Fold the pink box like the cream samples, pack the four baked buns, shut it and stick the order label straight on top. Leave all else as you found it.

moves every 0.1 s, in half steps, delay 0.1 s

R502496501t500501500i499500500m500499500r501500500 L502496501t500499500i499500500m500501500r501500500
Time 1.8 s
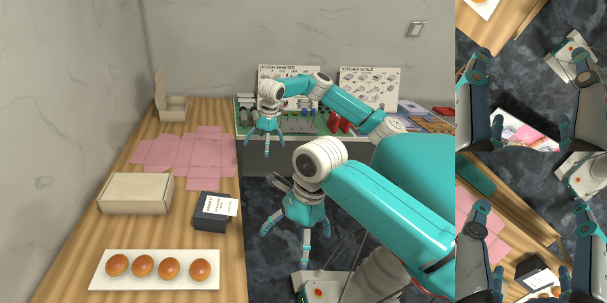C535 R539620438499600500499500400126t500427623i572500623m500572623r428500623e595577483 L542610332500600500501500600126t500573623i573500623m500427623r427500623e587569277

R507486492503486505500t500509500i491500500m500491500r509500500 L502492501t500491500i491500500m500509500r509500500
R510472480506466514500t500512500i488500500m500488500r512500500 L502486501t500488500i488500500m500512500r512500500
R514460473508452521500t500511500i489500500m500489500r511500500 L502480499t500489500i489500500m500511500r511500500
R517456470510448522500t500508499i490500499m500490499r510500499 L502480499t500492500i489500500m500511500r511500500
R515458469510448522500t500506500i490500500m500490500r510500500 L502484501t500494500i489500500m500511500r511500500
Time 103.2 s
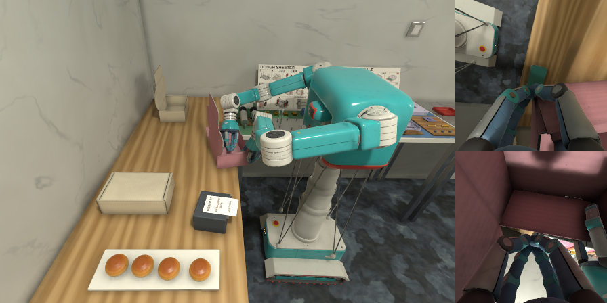C535 R507644463501575434589470466002t500492624i506500624m500508625r494500624e551614555 L532664466484599494451487414004t500508622i500500621m500491622r479500620e541596398

R498524499498500501500i493500496 Lr504497498
R501524498t500505497 Lr504497498
R502522499 Lt500498499i494500496m500508496r505497498
R502520501t500505497 Lr504497499
R502522501 Li494500497r504497499
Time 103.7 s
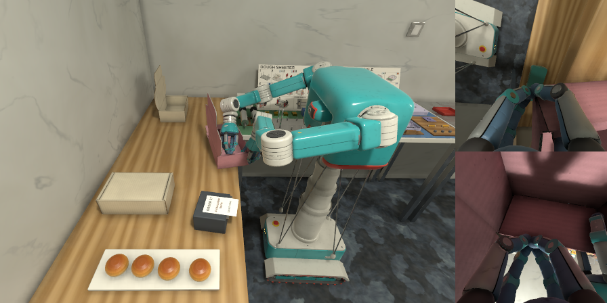C535 R506648463500574432589470467003t500491624i503500623m500509625r494500624e552617554 L532664466484599494451487414004t500508622i499500621m500491622r479500620e541596398

R502524501m500491495 Lr504497499
R502526501t500504498 Lr504497499
Ri496500498 Lr504497498
Rr507500496 Lr504497498
R502526501 Lr504497498
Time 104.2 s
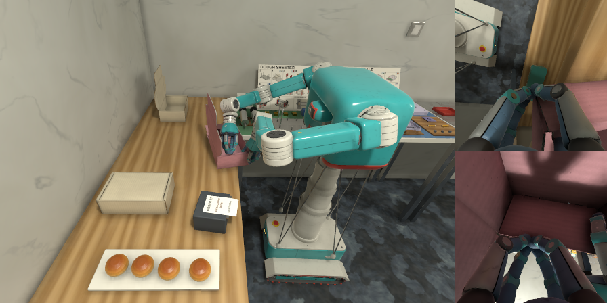C535 R506648463500573432589470467004t500491624i503500622m500509625r494500624e552617555 L532664466484599494451487414004t500508622i499500621m500491622r480500620e541596398

Rm500491496 Lr504497498
Lr504497498
Rt500504497 Lr504497498
Rt500503497 Lr504497499
R501520504506500500500i497500498 Lr504497499
R499506510509502498500m500492496r506500496 Lr504497499
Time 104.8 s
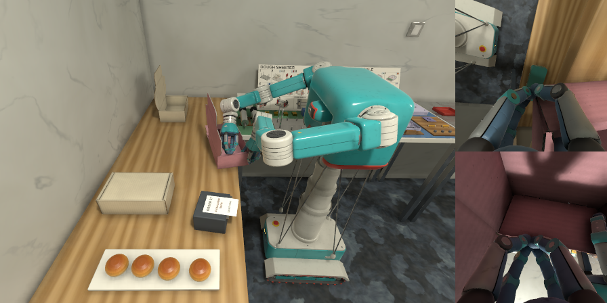C535 R506648463500573432589470467004t500491623i504500622m500509624r494500624e552617555 L532664466484599494451487414004t500508622i499500621m500491622r479500620e541596398

R494500513510502501500 Lr504497498
R489502518 Lr504497498
R487514517505500504500 Lr505497498
R487530509505500506500m500491496r506500497 Lr505497498
R495526490502500507500 L500498492r504497498
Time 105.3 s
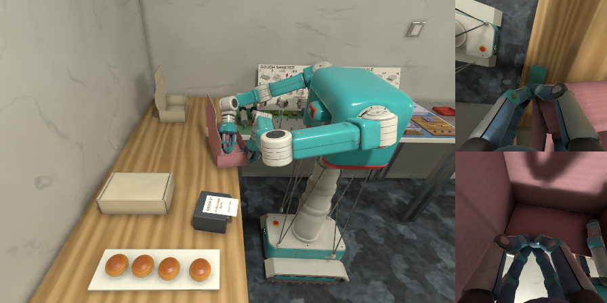C535 R504650466498577436589472465004t500491622i505500623m500509624r494500623e552616555 L532664466484599494451487414004t500508622i499500621m500491622r480500620e541596398

R500512477t500499501i501500501m500497499r501500500 L501498482r504497499
R500500465500502500500t500501501 L502498465500502500500r504497499
R499498452500504500500 L501498448r504497498
R500498442t500503500 L500498437502502501500r505497498
R501498438500502500500t500504499 L499500433500504500500r505497498
